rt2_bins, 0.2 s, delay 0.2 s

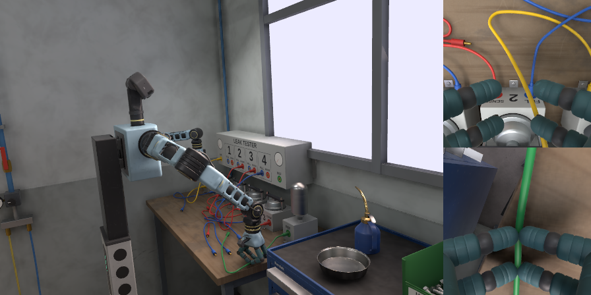R 331 -509 -2, -3 0 -100, -43 90 1, 0, tips 19 -6 110, 19 9 110, -19 8 110, -19 -8 110. L 443 280 202, 0 0 -100, 0 100 0, 24, tips 19 20 109, 19 -20 109, -19 -19 109, -19 20 110. Base. Camera -269 -1567 674, 42 89 -17, 90 -44 -7

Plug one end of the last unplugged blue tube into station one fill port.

0 128 128 128 128 128 128 255 128 120 130 128 137 131 128 137 131 128 120 131 128 128 128 128 128 128 201 128 128 128 128 128 128 128 128 128 128 128 128 128 128 128
